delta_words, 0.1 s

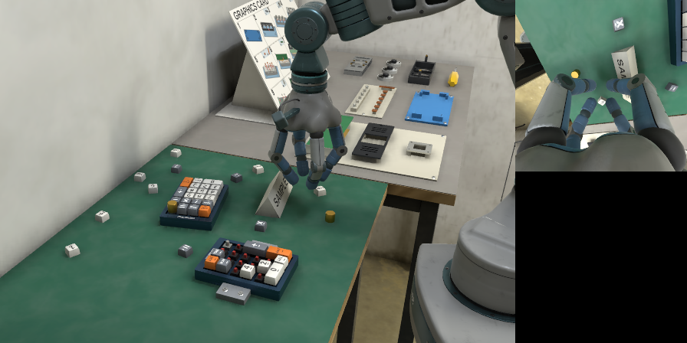R 95 462 888, 3 100 -2, -21 3 98, 31, tips 0 -25 157, 25 0 157, 0 25 157, -25 0 157. Base. Camera 530, 1 46 89, 100 -1 0

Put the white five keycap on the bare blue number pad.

R right 22 down 7 away 32 ccw 7 tipleft 1t500500500i500500500m500500500r500500500 B500500500
